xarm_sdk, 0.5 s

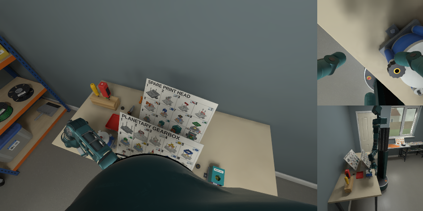R 446 319 97, 0 1 -100, -26 -97 -1, 79, tips 0 -48 152, 42 24 153, -42 24 152. Base. Camera 100 -17 861, 55 -13 -82, -23 -97 0
arm.set_servo_cartesian([445.5, 318.7, 96.8, -179.6, -0.1, -14.9])
arm.set_gripper_position(457)
arm.move_thumb(0.0, -47.9, 152.3)
arm.move_index(41.7, 24.1, 152.5)
arm.move_middle(-41.7, 24.1, 152.1)
base.move(0.0, 0.0, 0.0)

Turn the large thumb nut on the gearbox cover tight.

arm.set_servo_cartesian([403.9, 323.0, 95.3, -179.9, 0.0, -15.0])
arm.set_gripper_position(454)
arm.move_thumb(0.0, -47.3, 152.0)
arm.move_index(40.3, 23.0, 151.6)
arm.move_middle(-41.9, 24.3, 152.1)
base.move(0.2, 0.0, 0.0)
